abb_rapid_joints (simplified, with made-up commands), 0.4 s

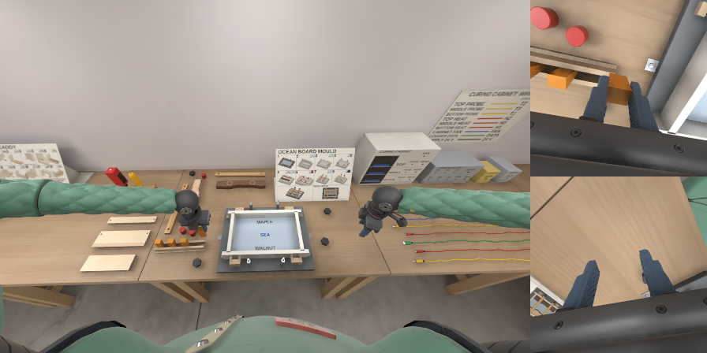R joints 88 76 -124 127 -114 62 -12, 501 -413 141, 0 0 -100, -93 36 0, 51. L joints 77 61 -115 127 60 -65 76, 515 282 106, 1 0 -100, 4 -100 0, 25. Torso joints 932. Base. Head 0 46. Camera 141 -1 832, 69 0 -72, 0 -100 0
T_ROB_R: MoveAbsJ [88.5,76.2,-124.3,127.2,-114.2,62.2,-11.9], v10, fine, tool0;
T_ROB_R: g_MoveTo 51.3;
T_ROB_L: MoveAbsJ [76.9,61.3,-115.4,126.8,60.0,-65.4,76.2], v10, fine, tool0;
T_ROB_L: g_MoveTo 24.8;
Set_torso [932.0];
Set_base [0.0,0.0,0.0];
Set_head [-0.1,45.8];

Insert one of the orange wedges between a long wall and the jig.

T_ROB_R: MoveAbsJ [88.5,76.3,-124.4,127.3,-114.3,62.2,-11.9], v10, fine, tool0;
T_ROB_L: MoveAbsJ [79.8,52.4,-112.1,121.9,66.8,-68.4,77.2], v300, fine, tool0;
T_ROB_L: g_MoveTo 0.0;
Set_head [0.0,45.6];
